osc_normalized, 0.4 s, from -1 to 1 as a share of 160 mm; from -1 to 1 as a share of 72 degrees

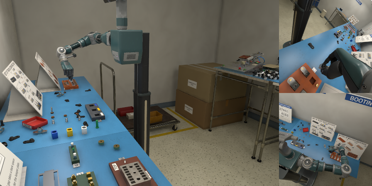R 380 -311 992, 0 1 -100, -28 96 1, 4, tips 15 32 124, 16 58 125, 6 45 62, -10 43 56, -22 42 51. Base. Camera 543 1381 1389, -39 -87 -30, -91 41 1

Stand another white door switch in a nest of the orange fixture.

[0.097, -0.234, -0.151, -0.003, -0.002, -0.190, 0.99, 0.000, 0.000, 0.000, 0.000, 0.000, 0.000, 0.000, 0.000, 0.000, 0.000, 0.000, 0.000, 0.000, 0.000, 0.000, 0.000, 0.000, 0.000]
